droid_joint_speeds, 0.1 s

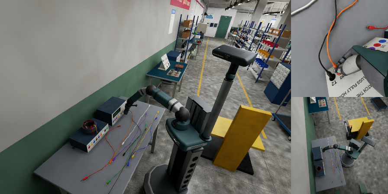R joints 62 71 69 15 -124, 353 -635 54, -14 -81 -57, 52 43 -74, 0, tips 13 37 125, 16 58 127, 7 45 62. Torso joints 747. Base. Camera 698 741 1108, -33 -79 -51, -94 34 8

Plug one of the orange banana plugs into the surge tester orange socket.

[0.00, 0.01, -0.03, 0.02, 0.00, 1.00, 0.001, 0.015, -0.010, 0.000, -0.015, -0.010, 0.000, 0.000, 0.000, 0.000, 0.000, 0.000, 0.00]
